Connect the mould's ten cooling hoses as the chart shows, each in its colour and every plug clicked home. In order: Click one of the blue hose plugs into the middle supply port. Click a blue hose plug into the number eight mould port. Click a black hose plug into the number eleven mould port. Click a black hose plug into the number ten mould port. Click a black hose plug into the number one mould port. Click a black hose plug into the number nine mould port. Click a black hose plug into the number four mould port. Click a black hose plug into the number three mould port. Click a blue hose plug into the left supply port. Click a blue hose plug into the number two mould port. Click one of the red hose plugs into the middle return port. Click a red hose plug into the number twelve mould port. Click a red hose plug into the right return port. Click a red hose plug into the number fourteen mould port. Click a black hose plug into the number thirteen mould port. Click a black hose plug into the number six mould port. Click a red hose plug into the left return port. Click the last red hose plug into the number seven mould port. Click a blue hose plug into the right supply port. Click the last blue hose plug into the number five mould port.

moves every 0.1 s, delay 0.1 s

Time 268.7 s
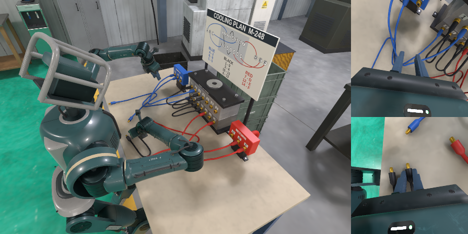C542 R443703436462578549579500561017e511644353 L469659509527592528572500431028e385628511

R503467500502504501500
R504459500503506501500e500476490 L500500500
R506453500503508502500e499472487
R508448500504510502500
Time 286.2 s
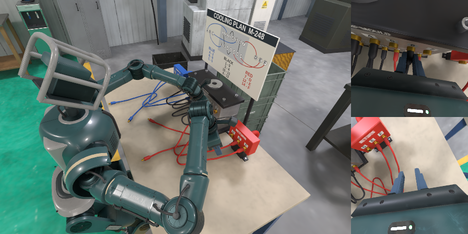C542 R539653366539592504510500401029e502629296 L542675460551582525544500410016e447628478

L498500498
hold
hold
L500500500500500500500
hold
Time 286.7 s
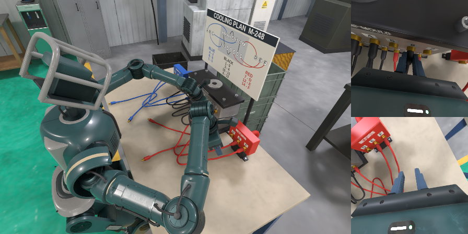C542 R539654366539592504510500401029e502629296 L542675460552582525544500410016e447628478

hold
hold
L499500500500500500515
L499500500500500500512
hold
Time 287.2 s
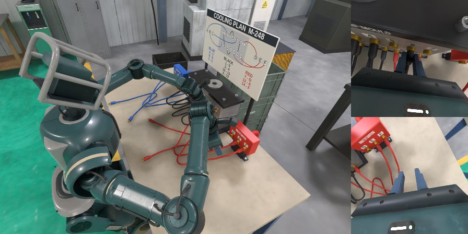C542 R539653366539592504510500401029e502629296 L542675460552582525544500410027e447628478

hold
L499498499
L496495498
L492491496
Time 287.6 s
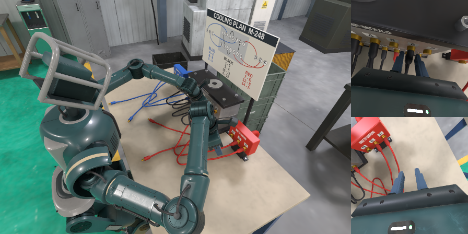C542 R539653366539592504510500401029e502629296 L542675459552582525544500410028e447628479

L487485493
L480479490
L473476487
L467477485
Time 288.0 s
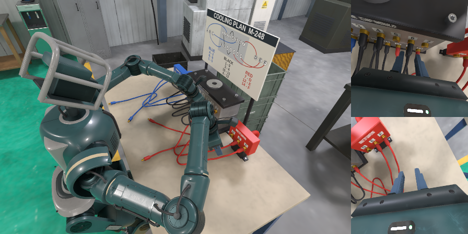C542 R539654366539592504510500401029e502629296 L535667456552582525544500410028e444624481

L465481484
L468486485
L476492489
L485497494
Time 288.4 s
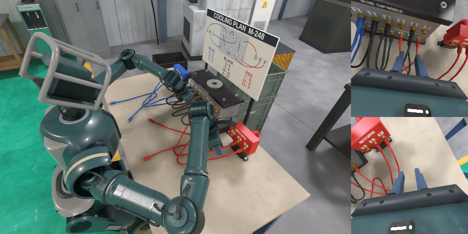C542 R539653366539592504510500401029e502629296 L520660449552582525544500410028e437617485

L494499497
hold
hold
hold
B500501500
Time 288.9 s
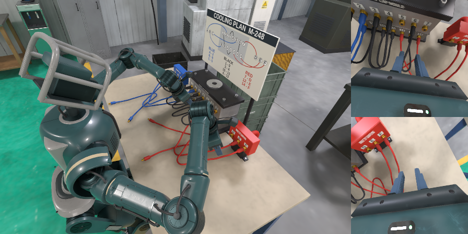C542 R539653366539592504510500401029e502629296 L519659448552582525544500410028e437617485

B500505500
B501512500
B501519500
B500525500
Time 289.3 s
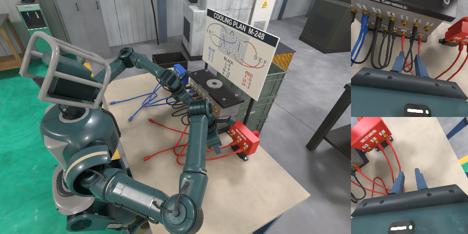C542 R537654370539592504510500401029e501629300 L517659452552582525544500410028e435617489

B500530500
B500533500
B500534500
B500533500
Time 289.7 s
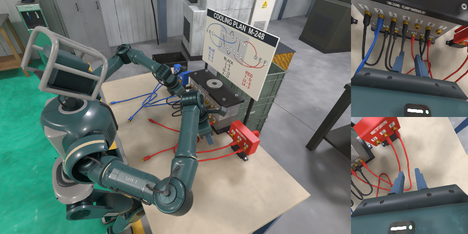C542 R531653383539592504510500401029e495629312 L511659464552582525544500410028e429617502

B501531499
B501528499
B500523500
B500516501
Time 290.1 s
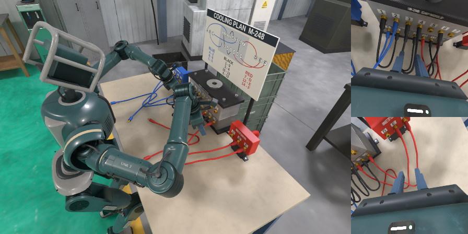C542 R526653392539592504510500401029e490629321 L506659474552582525543500410028e425617511

B500509500
hold
hold
hold
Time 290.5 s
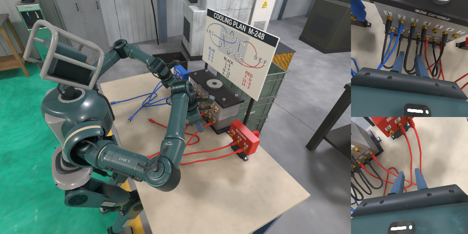C542 R525653395539592504510500401029e488629325 L505659477552582525543500410028e423617515

hold
hold
R498501502500496500500 L496500505500499501500
R495503504500491499503 L491500511499497501500
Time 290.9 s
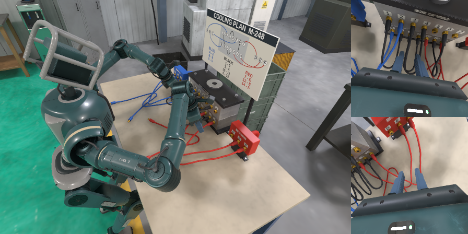C542 R524654396539592505512500401029e488629325 L504659478551582525544500410028e423617515

R491507509501484498500 L482499522499495502500
R486510514501477498500 L474499532498494503500
R482514518501471498500 L468499541498493504500
R478516522502468497500 L463499547498492504500
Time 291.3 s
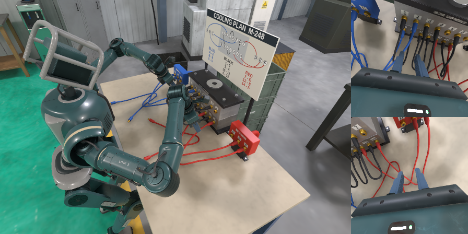C542 R519658401539590518543500410032e487632322 L494659491546585527551500414028e413618524

R475517525503467497500 L461499549498493504500
R472516528503466498500 L461499549498493504500e455506524
R470514531503466498500 L461499548498493504500e455506519
R469510533504466498500e505504507 L462499548498493504500e456509516
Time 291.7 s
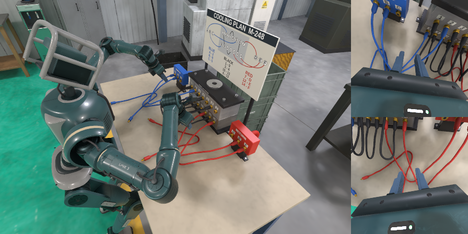C542 R509664411530588536577500436032e487636320 L479659509539587529559500419028e399620532

R469506534504467499500e507502512 L463499547498493504500e459511513
R468503535504467500500 L464499545498492503500e461511510
R468501536504466500500 L467499541497492503500
R468500536504466500500 L472499536497493503500
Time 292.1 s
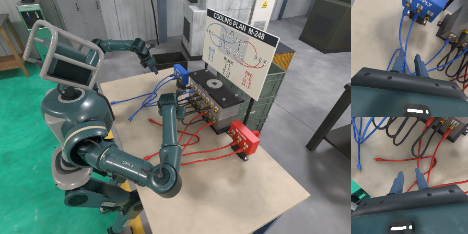C542 R494666428506585552599500487032e491638328 L461659530531591529568499427028e376626539

R469501535504467500500 L480499526498495503500
R470504534504467501500 L487499516499496502500
R471511533504466501500 L494499507
R472521532504466502500
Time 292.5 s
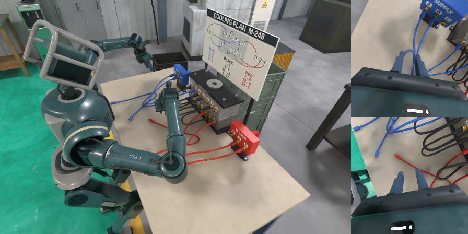C542 R481668443480582553593500536032e497642342 L455658538527592528572500431028e371628540

R475533529504467502500
R479541525503469502500e504526537
R482545521503472502500e501527535
R487542517503476502500e499524530
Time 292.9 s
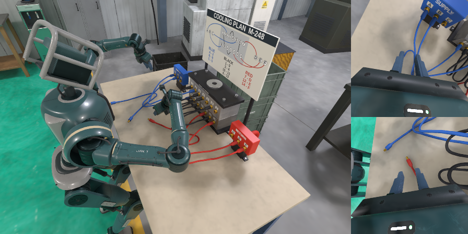C542 R472684454455579541568500574032e499653359 L455658538527592528572500431028e371628540

R491532511502483502500e497521522
R495519506501490500500e498511513
R497509502e499505506
R500504501500499500500e500501501
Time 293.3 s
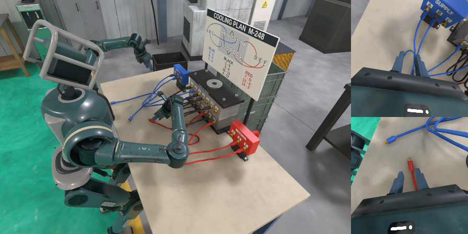C542 R469694458447578534554500584032e498658365 L455658538527592528572500431028e371628540

hold
L500500500
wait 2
R498503501
R495507503
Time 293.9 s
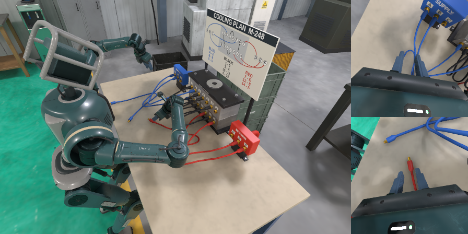C542 R469695458447578534554500584032e498659366 L455658538527592528572500431028e371628540

R491514507
R489518509
R488520509
R488517507
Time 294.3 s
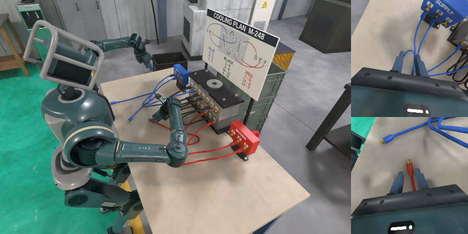C542 R465702461447578533553500584032e498662369 L455658538527592528572500431028e371628540

R491513505
R494508504
R497504502
hold
